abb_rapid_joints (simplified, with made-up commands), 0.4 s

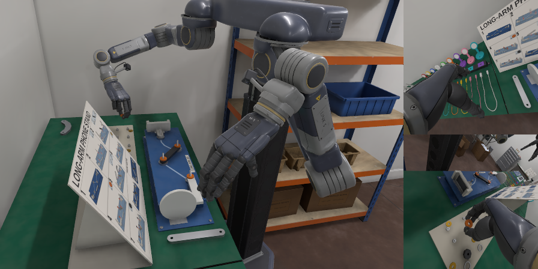R joints 85 79 -106 85 -64 84 70, 333 -366 96, 0 0 -100, -27 96 0, 16, tips 15 31 124, 24 62 126, 6 62 125, -11 43 56, -22 41 51. L joints 91 49 -41 123 65 -110 -1, 337 397 279, 0 0 -100, -100 0 0, 96, tips 15 12 123, 21 -106 124, 4 -106 125, -13 -107 122, -28 -104 102. Torso joints 619. Base. Camera 627 754 613, -46 -75 -47, -87 49 6
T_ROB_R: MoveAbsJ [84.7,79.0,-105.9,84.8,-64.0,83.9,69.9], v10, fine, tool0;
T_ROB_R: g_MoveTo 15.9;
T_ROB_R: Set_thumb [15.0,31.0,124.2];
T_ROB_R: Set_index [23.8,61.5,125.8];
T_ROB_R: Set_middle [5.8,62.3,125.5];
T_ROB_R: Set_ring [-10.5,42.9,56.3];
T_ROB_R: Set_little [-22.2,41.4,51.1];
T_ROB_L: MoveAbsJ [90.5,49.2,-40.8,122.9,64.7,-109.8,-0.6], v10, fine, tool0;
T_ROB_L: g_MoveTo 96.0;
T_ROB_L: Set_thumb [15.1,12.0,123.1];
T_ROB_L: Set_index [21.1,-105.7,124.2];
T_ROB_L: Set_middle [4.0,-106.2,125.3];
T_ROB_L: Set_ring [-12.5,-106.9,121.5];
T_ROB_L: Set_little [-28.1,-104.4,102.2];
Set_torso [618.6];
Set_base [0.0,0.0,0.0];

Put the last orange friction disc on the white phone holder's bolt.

T_ROB_R: MoveAbsJ [83.8,80.5,-106.7,103.5,-66.3,83.5,76.0], v300, fine, tool0;
T_ROB_R: g_MoveTo 1.0;
T_ROB_R: Set_thumb [15.9,39.7,122.1];
T_ROB_R: Set_index [23.4,57.0,124.2];
T_ROB_R: Set_middle [5.8,58.5,123.3];
T_ROB_R: Set_ring [-10.7,43.1,56.1];
T_ROB_R: Set_little [-21.7,41.4,51.5];
T_ROB_L: MoveAbsJ [90.6,49.0,-40.9,122.9,64.6,-109.7,-0.7], v10, fine, tool0;
Set_torso [619.5];
Set_base [-0.1,0.2,0.0];
